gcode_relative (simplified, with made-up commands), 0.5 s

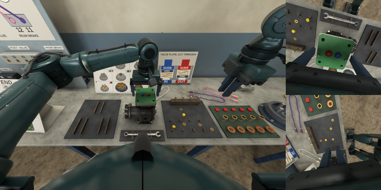R 367 -305 1078, 0 0 -100, -100 0 0, 17. L 443 -14 991, 0 0 -100, 0 100 0, 108. Base. Head 0 46. Camera 110 0 1323, 70 0 -72, 0 -100 0

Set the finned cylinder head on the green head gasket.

T2 G91 G1 X-5.2 Y13.8 Z25.1 A0.5 B0.0 C0.0 S109.6
